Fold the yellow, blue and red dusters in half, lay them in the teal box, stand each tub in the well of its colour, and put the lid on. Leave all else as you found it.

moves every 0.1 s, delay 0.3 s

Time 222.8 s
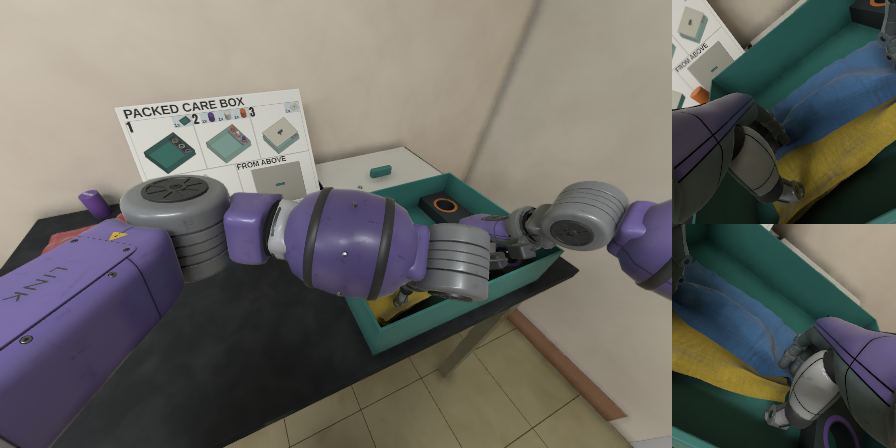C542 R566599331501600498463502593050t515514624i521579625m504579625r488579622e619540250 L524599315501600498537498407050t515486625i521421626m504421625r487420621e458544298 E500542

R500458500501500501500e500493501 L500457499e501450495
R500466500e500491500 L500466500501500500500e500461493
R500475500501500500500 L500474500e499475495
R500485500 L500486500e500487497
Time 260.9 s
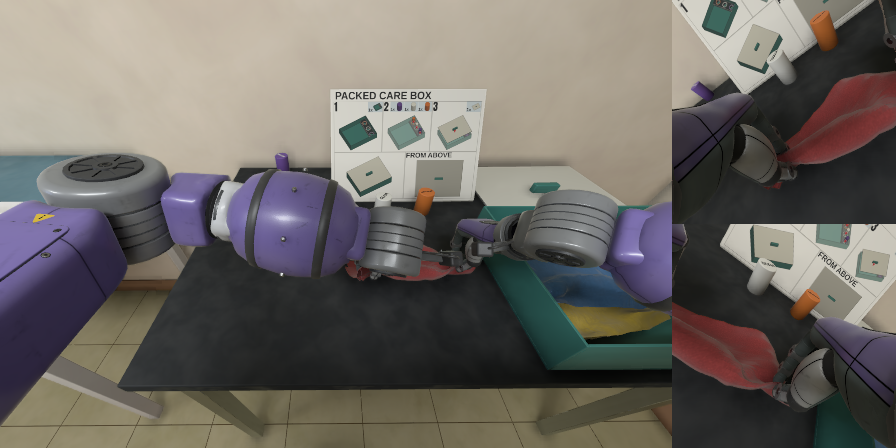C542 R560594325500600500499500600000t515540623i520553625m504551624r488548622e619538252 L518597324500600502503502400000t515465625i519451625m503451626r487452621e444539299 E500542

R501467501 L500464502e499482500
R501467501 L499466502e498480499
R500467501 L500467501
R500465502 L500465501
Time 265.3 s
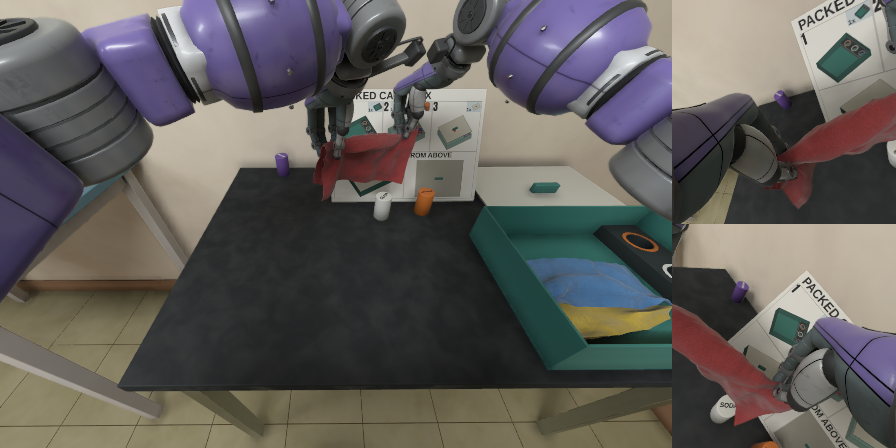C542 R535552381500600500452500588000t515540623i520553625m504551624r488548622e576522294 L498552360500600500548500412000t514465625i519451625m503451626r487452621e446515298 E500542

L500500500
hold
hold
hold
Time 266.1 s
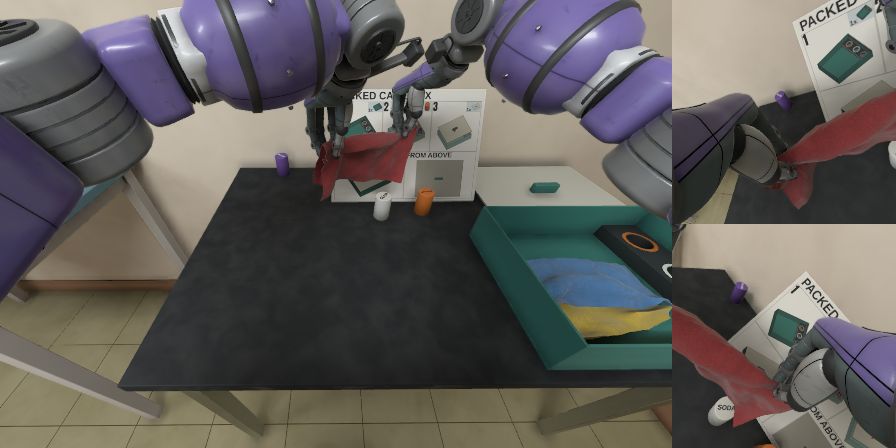C542 R536552381500600500452500588000t515540623i520553625m504551624r488548622e574522294 L498552360500600501548500412000t514465625i519451625m503451626r487452621e446515298 E500542

L503500500 B509482450
B511478440
B512476432
B512475428
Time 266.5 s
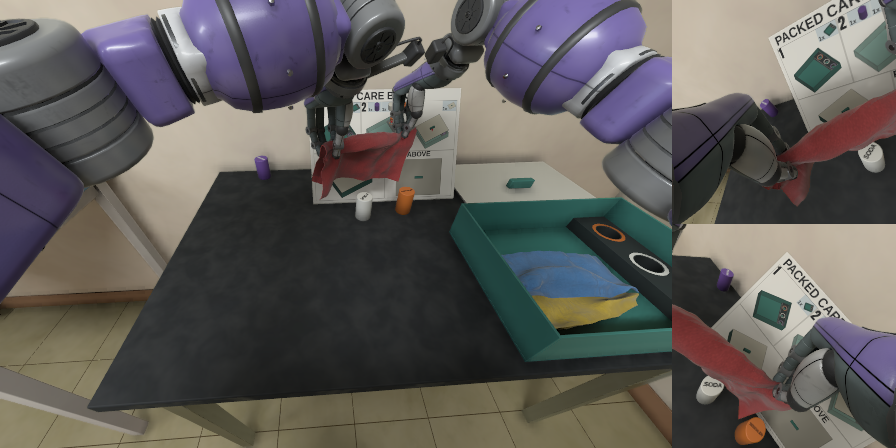C542 R536552381500600500452500588000t515540623i520553625m504551624r488548622e572522295 L498552360501600501548500412000t514465625i519451625m503451626r487452621e444515297 E500542

B512474427
B512475429
B511478437
B510481446
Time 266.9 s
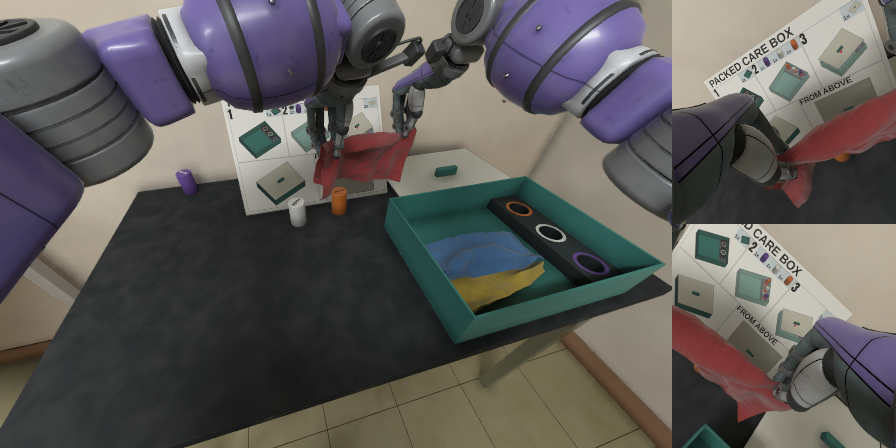C542 R536552381500600500452500588000t515540623i520553625m504551624r488548622e570522295 L498552360500600500548500412000t515465625i519451625m503451626r487452621e442515295 E500542

B508485457
B505490471
B502496487
hold
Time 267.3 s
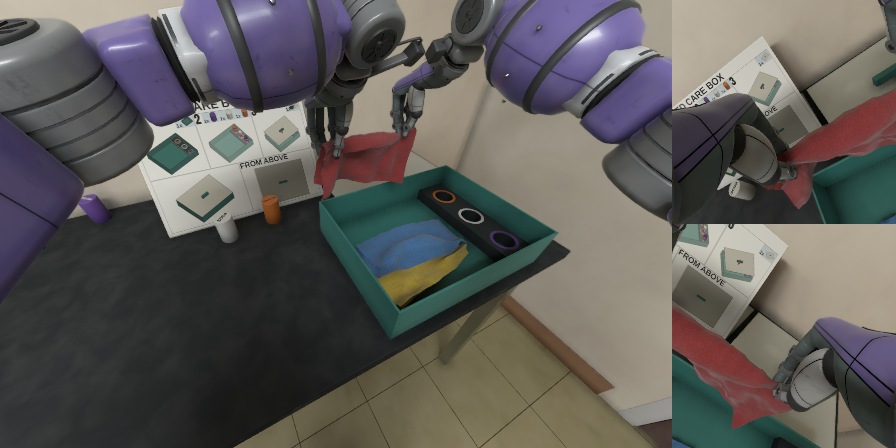C542 R535552381500600500452500588000t515540623i520553625m504551624r488548622e572522295 L498552360500600500548500412000t515465625i519451625m503451626r487452621e444515296 E500542

hold
hold
hold
hold
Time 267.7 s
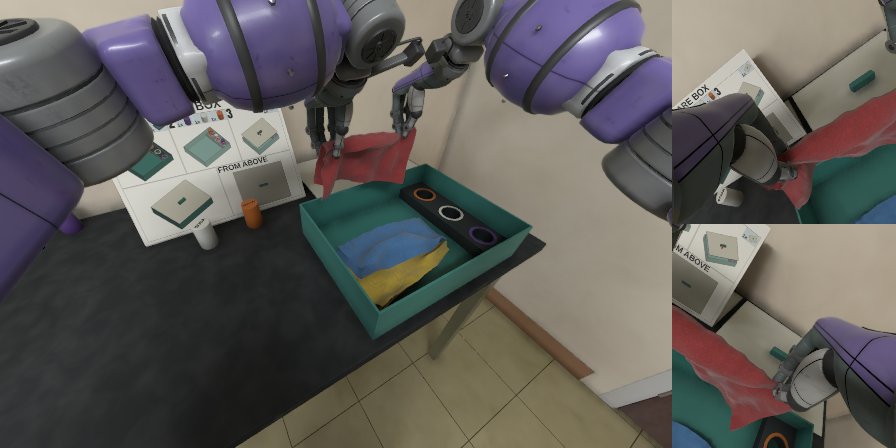C542 R535552381500600500452500588000t515540623i520553625m504551624r488548622e575522294 L498552360500600501548500412000t515465625i519451625m503451626r487452621e446515298 E500542

hold
hold
hold
hold
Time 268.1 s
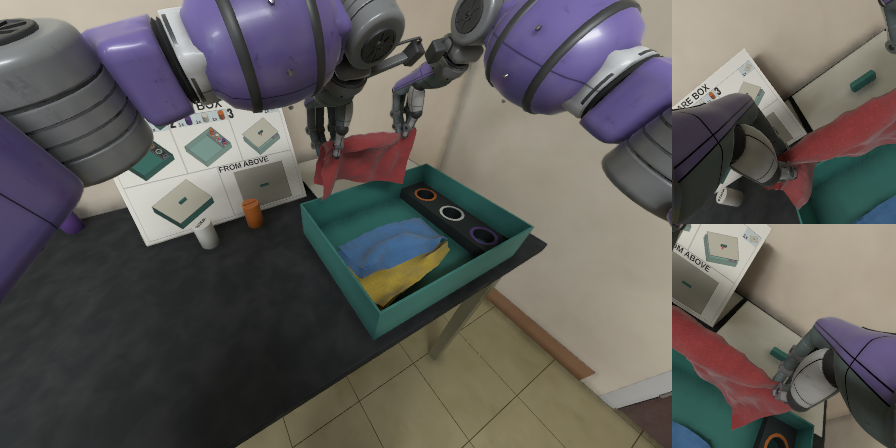C542 R535552381500600500452500588000t515540623i520553625m504551624r488548622e574522294 L498552360500600501548500412000t515465625i519451625m503451626r487452621e446515298 E500542

R501511501 L501511502
R502522503 L502522504
R503532505 L502532505
R503534505 L502534505
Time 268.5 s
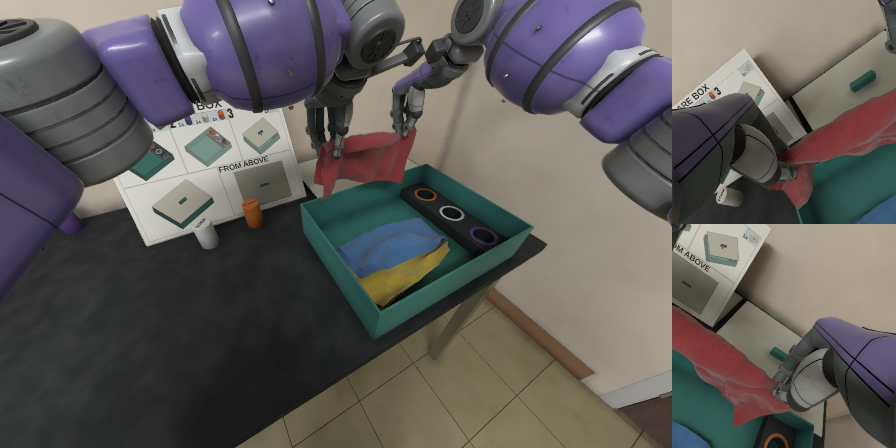C542 R536552381500600500452500588000t515540623i520553625m504551624r488548622e574522294 L498552361500600501548500412000t515465625i519451625m503451626r487452621e446515298 E500542

R502536503 L502536504
R501536501 L502536502e502516502
R502536499 L501535499
R503535496501500501500 L502534495501500501500
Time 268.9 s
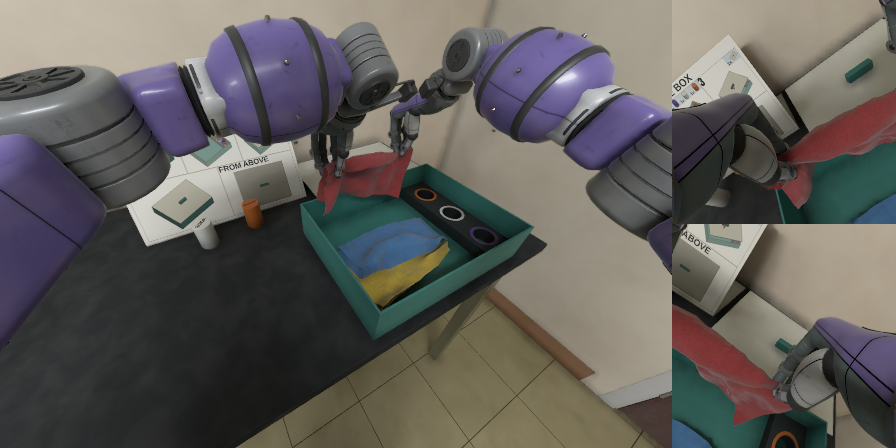C542 R537566383500600500452500588000t515540623i520553625m504551624r488548622e575528294 L499566362500600500548500412000t515465625i519451625m503451626r487452621e447521299 E500542

R507532488503500502500e524517489 L506532488503500502500
R511527481504500502500 L511527481504500502500
R514521474504500502500 L514521475504500502500
R515518471504500502500 L516518471503500502500
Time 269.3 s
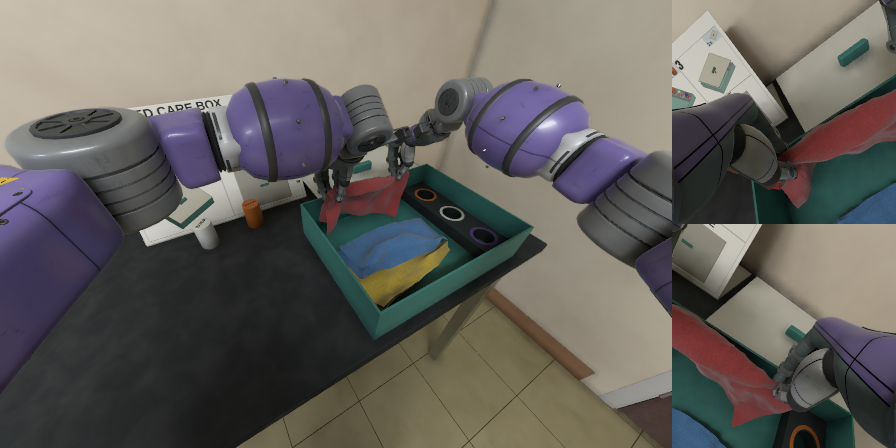C542 R537581382499600501452498588000t515540623i520553625m504551624r488548622e578537293 L500581361499600502548502412000t515465625i519451625m503451626r487452621e447529299 E500542

R516515470503500502500 L516514470503500502500e509505500
R517514469502500502500 L517514470502500502500e511505500
R517513470 L516513470502500501500e512506500
R517513470501500501500 L516513470
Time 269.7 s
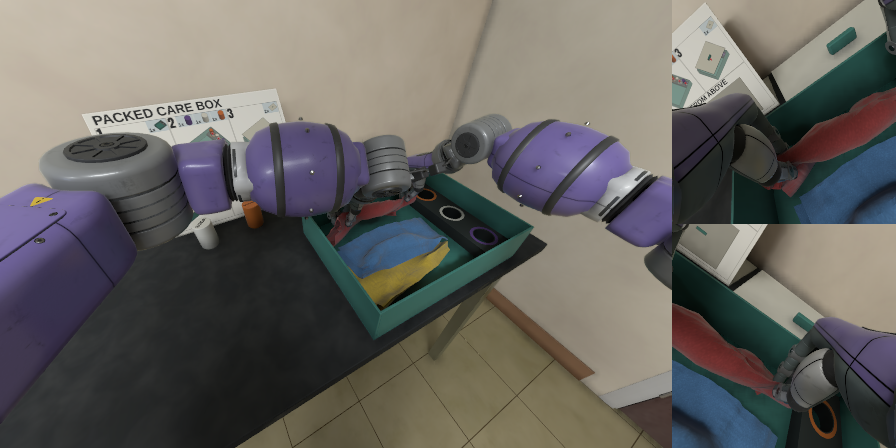C542 R543590371497600508452492588000t515540623i520553625m504551624r488548622e593543284 L506590351496600507548508412000t515465625i519451625m503451626r487452621e448535300 E500542

R516511472 L516511471
R516512472499499500500 L515512471
R514510476 L513510474499500500500
R511507482499500500500 L509507481
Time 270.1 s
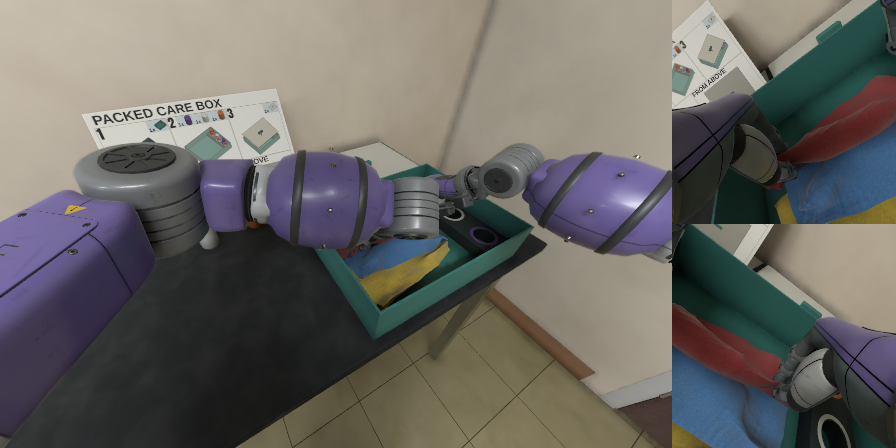C542 R551595358495599510453488587000t515540623i520553625m504551624r488548622e605545272 L513595338495599510547511413000t515465625i519451625m503451626r487452621e453537299 E500542

R506504490 L505504490499500500500
hold
R500500500 L500500500
hold
